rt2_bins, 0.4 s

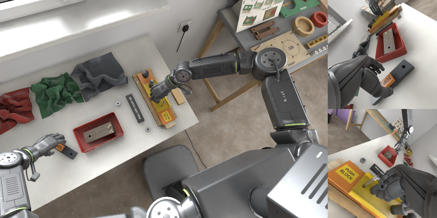R 464 45 92, 0 0 -100, -14 99 0, 17, tips 13 25 104, 18 55 105, 3 55 105, -11 50 103, -24 51 92. L 409 533 43, 0 0 -100, -53 85 0, 48, tips 13 -9 104, 18 -69 105, 3 -70 105, -10 -70 102, -23 -72 92. Base. Camera 244 231 866, 20 -23 -95, -36 -92 15

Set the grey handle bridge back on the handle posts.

0 128 128 157 128 128 128 249 127 128 128 128 128 128 128 128 128 128 128 128 128 128 128 128 128 128 128 128 128 102 128 128 128 128 128 128 128 128 128 128 128 128 128 128 128 128 128 128
